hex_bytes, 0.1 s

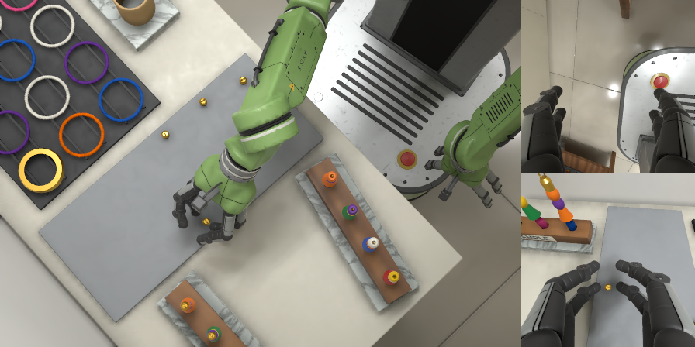R -102 1307 109, -41 77 -49, -76 0 65, 22, tips 18 -19 147, 18 19 147, -18 19 147, -18 -19 147. L 427 1753 245, 18 98 -11, -79 20 57, 126, tips 18 74 147, 18 -74 147, -18 -74 147, -18 74 147. Base. Camera 2146, 0 99 14, 100 0 0

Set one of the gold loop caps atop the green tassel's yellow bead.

7CD7FC83F800800800D34800800800800800800800800800800800800800800800800800800000800800800800800800800800800800800800800800800
